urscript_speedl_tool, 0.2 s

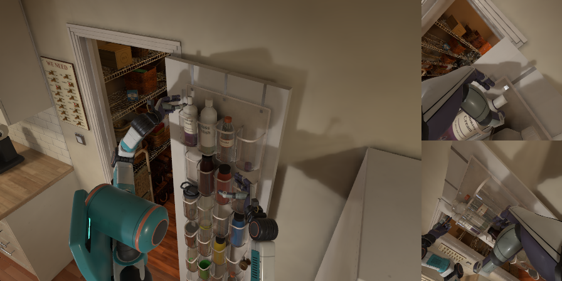R 87 717 789, -82 0 57, 57 0 82, 93, tips 15 -10 122, 21 103 119, 4 105 123, -12 106 119, -28 102 98. L -121 543 1119, 91 -3 42, 42 -2 -91, 60, tips 15 -10 122, 24 -85 123, 6 -85 123, -8 -31 78, -18 -32 70. Camera 2395, 1 55 83, 100 -2 0

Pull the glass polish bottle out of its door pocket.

speedl(in_tool([-0.001, 0.003, 0.000, 0.00, 0.00, 0.00]), a=5) # right
rq_move(0) # right
set_thumb([0.000, 0.000, 0.000]) # right
set_index([0.000, 0.000, 0.000]) # right
set_middle([0.000, 0.000, 0.000]) # right
set_ring([0.000, 0.000, 0.000]) # right
set_little([0.000, 0.000, 0.000]) # right
speedl(in_tool([0.030, 0.173, -0.053, -0.08, -0.11, 0.06]), a=5) # left
rq_move(89) # left
set_thumb([0.000, 0.000, 0.000]) # left
set_index([0.000, 0.000, 0.000]) # left
set_middle([0.000, 0.000, 0.000]) # left
set_ring([0.000, 0.000, 0.000]) # left
set_little([0.000, 0.000, 0.000]) # left
